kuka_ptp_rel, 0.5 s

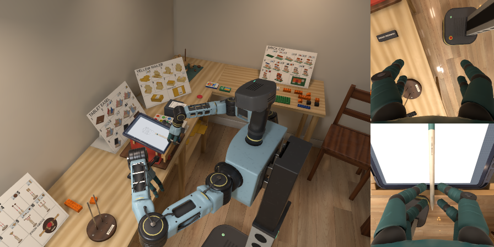R joints 70 33 -79 81 67 -77 123, 573 -146 98, 18 5 -98, 26 -97 0, 19, tips 19 -18 131, 19 18 131, -19 18 131, -19 -17 131. L joints 86 78 -80 122 100 -89 41, 393 268 232, -1 -17 -98, -100 7 0, 107, tips 19 61 131, 19 -61 131, -19 -61 131, -19 62 131. Torso joints 712. Base. Camera -160 798 1212, 44 -64 -64, -82 -57 1

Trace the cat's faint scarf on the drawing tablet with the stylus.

R: PTP_REL {A1 -0.05, A2 -0.10, A3 0.01, A4 -0.17, A5 -0.04, A6 0.06, A7 -0.07}
R: GRIP(10.4)
R: SET_thumb({thumb_x 0.0, thumb_y 4.2, thumb_z -0.1})
R: SET_index({index_x 0.0, index_y -5.0, index_z -0.2})
R: SET_middle({middle_x 0.0, middle_y -4.4, middle_z -0.1})
R: SET_ring({ring_x 0.0, ring_y 5.2, ring_z 0.1})
L: GRIP(107.3)
